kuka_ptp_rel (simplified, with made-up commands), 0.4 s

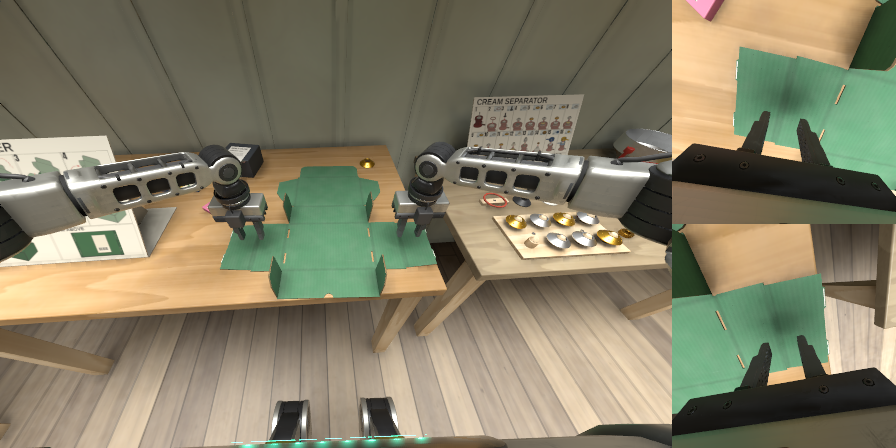R joints 78 40 -96 86 82 -76 48, 486 -204 57, 0 0 -100, -1 -100 0, 37. L joints 75 40 -92 86 79 -78 47, 489 205 57, 0 0 -100, -1 -100 0, 39. Torso joints 417. Base. Head -2 48. Camera 118 -3 508, 66 -2 -75, -3 -100 0

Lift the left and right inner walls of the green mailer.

R: PTP_REL {A1 -1.51, A2 7.33, A3 3.02, A4 0.02, A5 4.56, A6 3.18, A7 -8.35}
R: GRIP(69.9)
L: PTP_REL {A1 -0.43, A2 7.47, A3 1.60, A4 -1.39, A5 6.38, A6 3.52, A7 -10.59}
L: GRIP(70.2)
SET_torso({t1 1.3})
